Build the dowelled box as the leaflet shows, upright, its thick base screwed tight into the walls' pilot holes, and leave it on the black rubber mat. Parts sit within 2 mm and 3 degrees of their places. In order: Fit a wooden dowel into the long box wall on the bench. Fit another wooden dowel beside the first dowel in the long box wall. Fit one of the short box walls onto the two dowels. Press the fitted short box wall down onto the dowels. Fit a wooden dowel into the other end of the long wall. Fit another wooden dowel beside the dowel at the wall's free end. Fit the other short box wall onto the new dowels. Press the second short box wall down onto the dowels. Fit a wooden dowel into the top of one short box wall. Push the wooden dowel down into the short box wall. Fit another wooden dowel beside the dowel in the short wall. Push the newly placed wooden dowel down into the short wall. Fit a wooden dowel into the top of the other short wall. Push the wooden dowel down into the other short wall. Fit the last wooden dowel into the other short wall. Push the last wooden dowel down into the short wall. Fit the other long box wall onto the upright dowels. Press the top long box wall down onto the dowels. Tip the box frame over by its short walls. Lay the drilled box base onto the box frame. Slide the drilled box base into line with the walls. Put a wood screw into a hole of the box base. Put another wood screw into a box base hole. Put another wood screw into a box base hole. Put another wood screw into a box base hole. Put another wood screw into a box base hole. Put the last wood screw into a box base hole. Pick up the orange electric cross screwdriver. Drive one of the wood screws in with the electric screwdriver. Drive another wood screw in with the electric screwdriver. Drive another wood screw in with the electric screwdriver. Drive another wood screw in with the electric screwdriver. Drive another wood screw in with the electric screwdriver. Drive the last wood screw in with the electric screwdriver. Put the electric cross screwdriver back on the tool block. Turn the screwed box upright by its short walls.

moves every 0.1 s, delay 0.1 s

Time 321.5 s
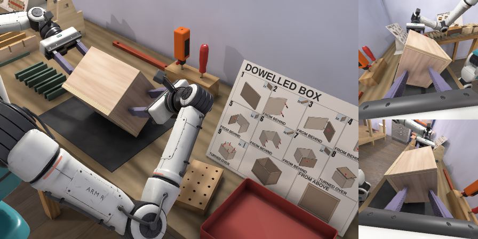C540 R474666467446553565563474573070e482661361 L433667503570543443435507424070e318634506

R489496503517499489500 L506495490513501486500
R489498503517499489500 L506497489513501485500
R490500503516498490500 L506499489513501485500e488510493
R490501503516498490500 L506500489512501486500
R490503503516498489500 L506501488513501486500
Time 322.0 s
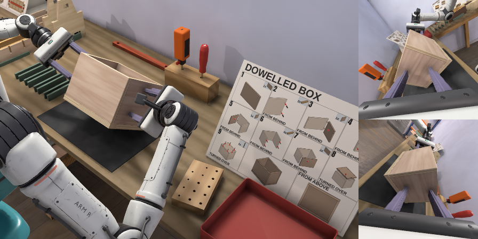C540 R474666466457544579553441562070e473667351 L432667502580539455441542431070e309638503

R489504503516499489500 L505502488513502486500
R489506503516499489500 L505504488513502486500
R489507503516498489500 L506506489513502486500
R490508503515498489500 L506507488513502486500
R490510503514498489500 L506508488512502486500e499520486
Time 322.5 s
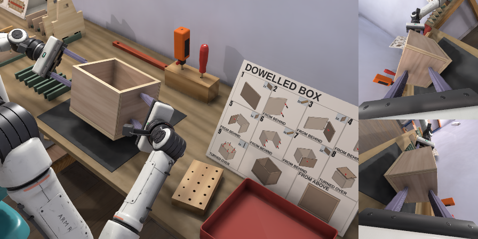C540 R473670466466530589536417542069e459674344 L431671502588531464454571447070e302645497

R490510503512498491500 L506509488510502489500
R490511504509498494500 L506509489507502492500
R491510504 L506508489
R491507504 L506506490
R492503503 L505502492500502498500
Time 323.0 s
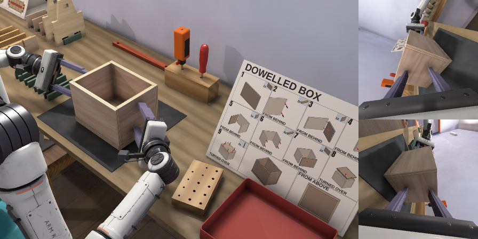C540 R473677465470519593523406527069e448677343 L431678501592523469465585460069e301653491

R495502502 L503501495
R497502499 L500501497
R501502496 L497501500
R507501493500499500500 L492501505
R511500491 L489500510
